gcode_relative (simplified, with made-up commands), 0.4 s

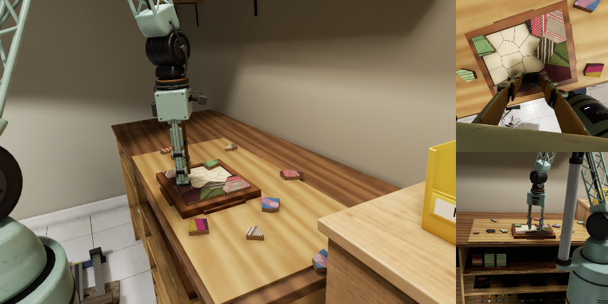R 447 283 879, 0 0 -100, -39 -92 0, 58. Base. Camera 236 -559 1230, 37 87 -33, 91 -41 -7

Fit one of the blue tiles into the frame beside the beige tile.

G91 G1 X40.2 Y-49.4 Z1.6 A-0.2 B-0.4 C-5.3 S69.6
